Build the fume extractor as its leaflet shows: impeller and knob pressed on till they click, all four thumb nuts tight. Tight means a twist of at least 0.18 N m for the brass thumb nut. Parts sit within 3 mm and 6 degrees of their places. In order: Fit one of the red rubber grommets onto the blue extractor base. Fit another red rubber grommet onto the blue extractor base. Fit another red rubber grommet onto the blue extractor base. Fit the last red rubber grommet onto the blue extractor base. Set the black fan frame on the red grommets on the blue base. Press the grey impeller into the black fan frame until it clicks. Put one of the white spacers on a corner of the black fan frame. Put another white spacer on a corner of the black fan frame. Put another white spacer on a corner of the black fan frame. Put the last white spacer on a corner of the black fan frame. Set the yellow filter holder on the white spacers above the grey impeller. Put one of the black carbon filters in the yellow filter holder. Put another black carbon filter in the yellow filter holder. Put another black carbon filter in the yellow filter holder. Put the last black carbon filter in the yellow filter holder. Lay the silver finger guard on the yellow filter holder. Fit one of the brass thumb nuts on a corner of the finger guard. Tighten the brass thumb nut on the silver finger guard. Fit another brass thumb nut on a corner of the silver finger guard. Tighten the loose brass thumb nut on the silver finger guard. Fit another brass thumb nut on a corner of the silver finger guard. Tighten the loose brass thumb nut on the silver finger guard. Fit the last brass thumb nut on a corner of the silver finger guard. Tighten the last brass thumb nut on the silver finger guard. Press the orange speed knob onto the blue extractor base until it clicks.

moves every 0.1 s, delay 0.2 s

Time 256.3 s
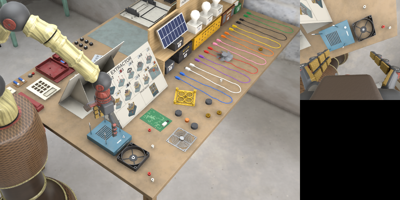C545 R452829544500600500557500418132e377687550

hold
hold
hold
hold
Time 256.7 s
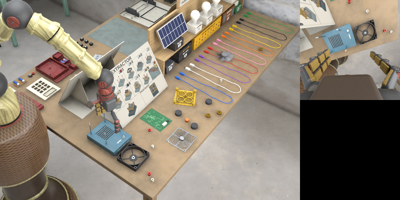C545 R454829548500600500559500419132e379687554

R502491500500500500460
R505485496500499500460
R513491488500496500460
R522504482500492500500
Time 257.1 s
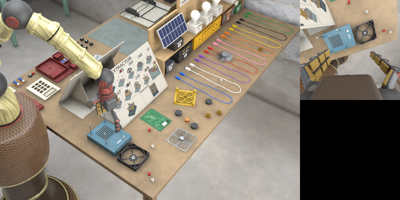C545 R456827548500600500559500419132e379687554

R531516476500490500460
R535522474499489499460
R536524472499488499460
R535522473500488499460
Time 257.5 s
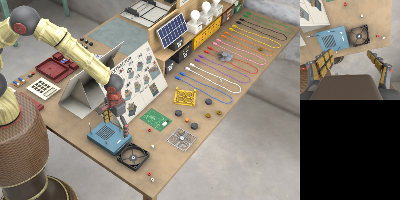C545 R467830540499600501568501427111e387691550

R535522472500488499460
R536522472499488498460
R536523472499489498460
R536522473499489498460
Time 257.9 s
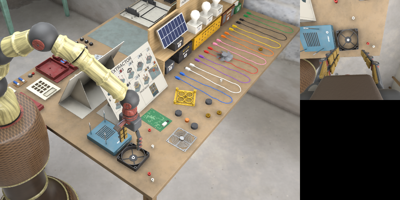C545 R481840529499600501579502439079e402704543

R534522474499489499467
R530520477499490499500
R519519485500493499500
R509516492
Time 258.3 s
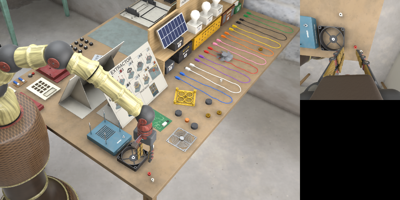C545 R497851517499600500588501453043e415719536

R502509498499499498500
hold
hold
hold
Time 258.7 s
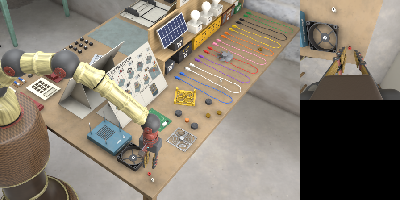C545 R503858513499600500591501459028e420728533

hold
hold
R498497500
R498496501
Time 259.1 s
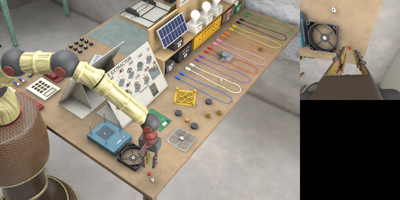C545 R503858513500600500591500459028e419728534

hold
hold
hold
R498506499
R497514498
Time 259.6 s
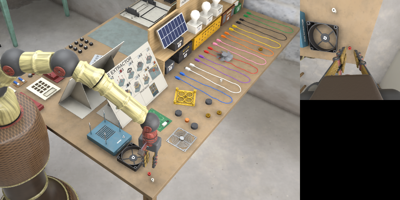C545 R503858513500600500591500459028e419727534

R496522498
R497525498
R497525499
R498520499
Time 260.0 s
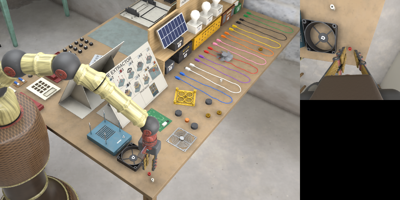C545 R503864512500600500591500459028e421731533

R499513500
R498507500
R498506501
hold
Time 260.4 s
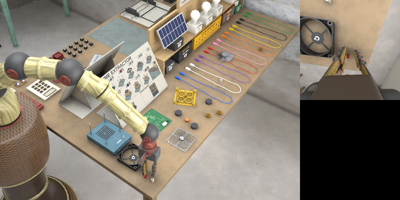C545 R502873512500600500591500459028e423737532

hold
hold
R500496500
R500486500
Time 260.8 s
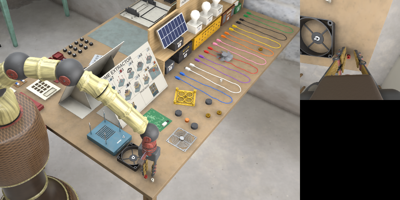C545 R502873512499600499591501459028e424738532

R498475499501501498500
R495469498501504499500
R495476498500510500500
R497488499500515500500
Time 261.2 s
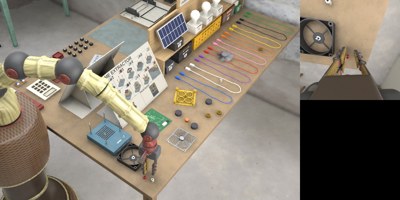C545 R503870512499600500591501459028e422734532

R497495500500517500500
R498495499500518500500
R497493498500518500500
R496493498500517500500
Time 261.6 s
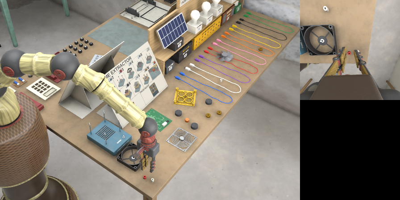C545 R501863511500600500581500441028e420729532

R495493498500517500500
R495494498500517500500
R496494497500518500500
R497494497500518500500
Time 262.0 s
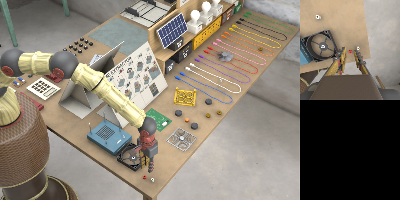C545 R500861510500600500565500424028e419728532

R497494498500517500500
R496494498500517500500
R496494498500516500500
R497494498500514500500
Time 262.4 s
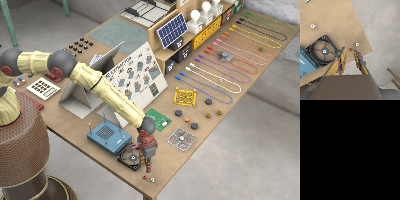C545 R499859509500600500540500408028e418726531

R497495499500511500500
R497497499500508500500
R498498500500505500500
hold
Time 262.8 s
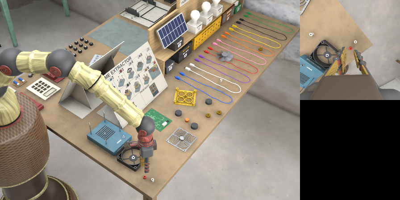C545 R498857508500600500519500402028e417725531

hold
hold
R497505500
R496514499
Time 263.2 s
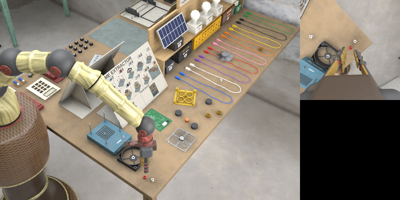C545 R498857508500600500515500401028e417725531

R496523498
R496527498
R497526499
R498521500
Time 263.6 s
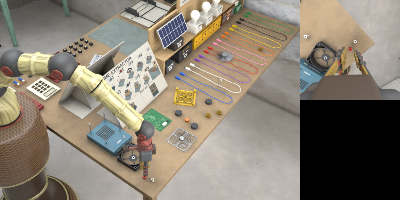C545 R497865507499600500515500401028e418729530

R498513500
R498507500
R499501500
hold
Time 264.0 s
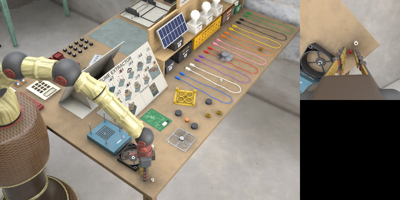C545 R497874507499600500515500401028e421735529

hold
R498498501500500499472
hold
R499498500
hold
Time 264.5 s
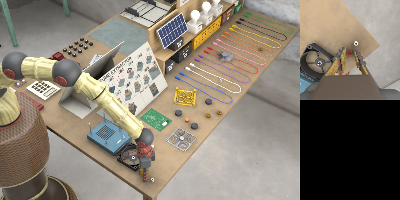C545 R497874507500600500515500401028e421735529

hold
hold
hold
hold
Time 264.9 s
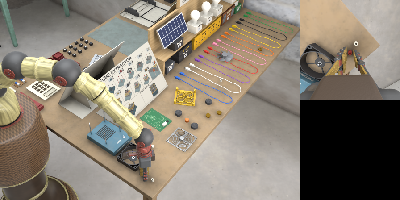C545 R497874507500600500515500401018e421735529

hold
hold
hold
hold
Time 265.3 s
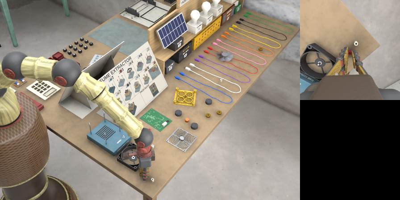C545 R497874507500600500515500401012e421735529

R498488500
R497477501
R494465505
R487461511
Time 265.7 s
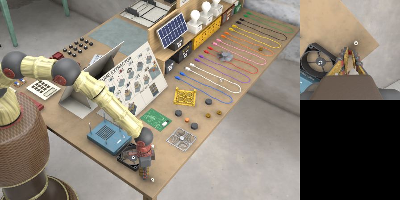C545 R497873507500600500515500401012e420734529

R476462521
R466468529
R462472533
R462472533
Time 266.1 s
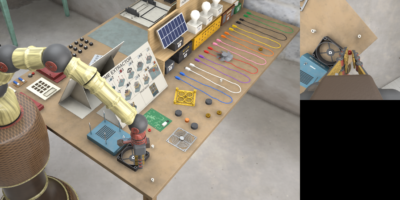C545 R489857514501600500515500401012e413720533

R463473533
R462473533
R462473533
R462472533
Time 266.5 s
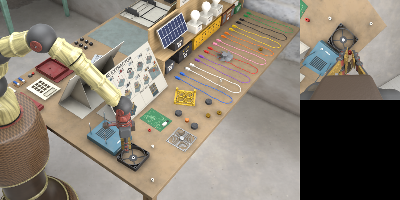C545 R473845528501600500515499401012e400704542

R462472533
R463473532
R467480529
R472488524
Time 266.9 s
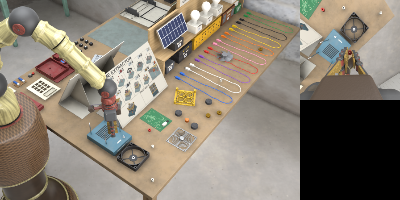C545 R457834542502600499515499401012e385692550

R482501515
R492511507
R497510502
hold
